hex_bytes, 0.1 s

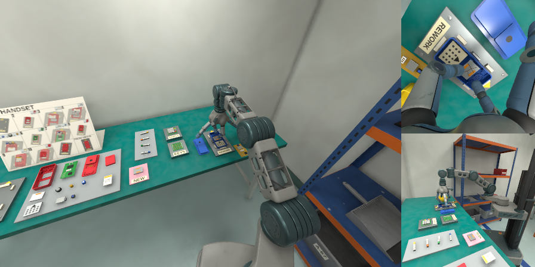R 100 587 651, 0 100 0, -35 0 94, 28, tips 0 -23 158, 124 0 138, 0 23 157, -124 0 138. Camera 649, 0 67 74, 100 0 0

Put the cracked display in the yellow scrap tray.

8047FF874800800800D2B800800800800800800800800800800800800
